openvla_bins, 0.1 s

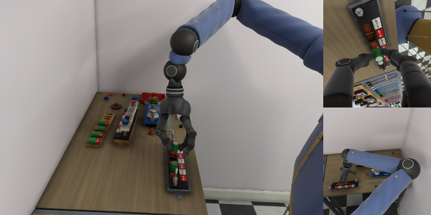R 45 135 918, 0 98 19, 93 7 -36, 30, tips 0 -19 175, 15 18 179, -15 50 178. Base. Camera 611, 8 -89 -45

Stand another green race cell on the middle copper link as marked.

128 129 129 128 128 128 26 128 128 128 128 128 128 128 128 128 128 128 128
